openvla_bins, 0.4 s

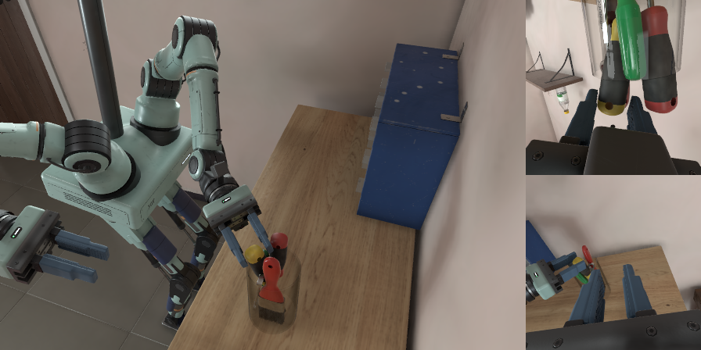R -244 127 558, 96 29 3, -21 73 -65, 26. L -15 135 679, 45 69 -57, 87 -48 10, 40. Camera 761, -1 -74 -67

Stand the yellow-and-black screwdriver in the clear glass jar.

128 128 128 128 128 128 71 117 105 122 128 128 128 109
